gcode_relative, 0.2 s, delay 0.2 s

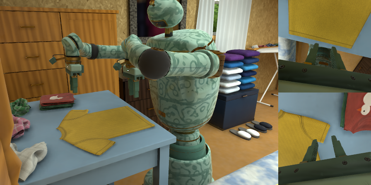R 562 -152 936, 7 -1 -100, 1 -100 1, 37. L 344 34 928, 0 2 -100, 1 -100 -2, 33. Base. Camera 754 806 1204, -47 -83 -30, -87 50 -1

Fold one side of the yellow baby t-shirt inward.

T1 G91 G1 X1.2 Y2.5 Z-22.1 A0.1 B0.9 C-0.2 S37.0
T2 G91 G1 X-1.1 Y-27.0 Z-20.1 A0.0 B0.0 C0.0 S30.0
